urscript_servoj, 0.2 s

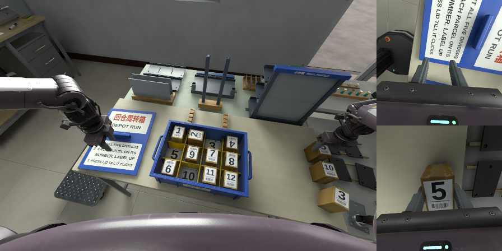R joints 78 56 -125 35 -55 31 -90, 457 -641 857, 0 0 -100, -16 -99 1, 53. L joints -53 128 27 111 -53 10 49, 433 323 963, 0 0 -100, 100 0 0, 40. Torso joints 812. Base. Head 0 54. Camera 130 -2 1513, 58 0 -81, 0 -100 0
servoj([1.3661, 0.9773, -2.1889, 0.6092, -0.9537, 0.5326, -1.5651]) # right
rq_move(132) # right
servoj([-0.9243, 2.2335, 0.4682, 1.9304, -0.9181, 0.1712, 0.8604]) # left
rq_move(163) # left
set_torso([0.812])
set_base([0.000, 0.000, 0.0000])
set_head([-0.0011, 0.9427])

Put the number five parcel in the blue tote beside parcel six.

servoj([1.3694, 0.9798, -2.1872, 0.6154, -0.9560, 0.5295, -1.5648]) # right
rq_move(142) # right
set_base([0.000, 0.000, -0.0003])
